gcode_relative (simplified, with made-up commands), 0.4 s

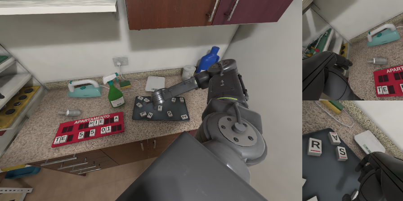R 448 -372 959, 0 1 -100, 82 -58 0, 32, tips 12 8 91, 13 70 92, 5 37 62, -8 33 55, -17 33 50. L 546 164 1296, 0 0 -100, -100 0 0, 81, tips 13 10 103, 18 -89 104, 3 -90 105, -11 -90 102, -24 -88 86. Base. Head -41 48. Camera 113 -53 1524, 50 -44 -75, -66 -75 0

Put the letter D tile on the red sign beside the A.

T1 G91 G1 X-40.8 Y-100.6 Z-5.7 A0.2 B-0.1 C-2.6 S32.6
T2 G91 G1 X-0.2 Y-0.4 Z0.1
